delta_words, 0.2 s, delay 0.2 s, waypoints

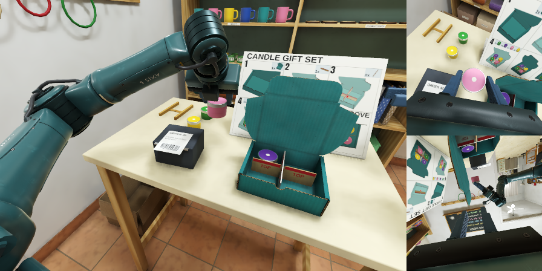R 370 129 343, -91 8 42, -42 2 -91, 30. L 37 184 473, 16 74 65, 97 0 -23, 53. Base. Head 25 32. Camera 369, 0 53 85, 100 0 0

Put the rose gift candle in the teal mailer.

R right 0 L right 74 down 22 near 61 tipaway 0 close 10 B500500500
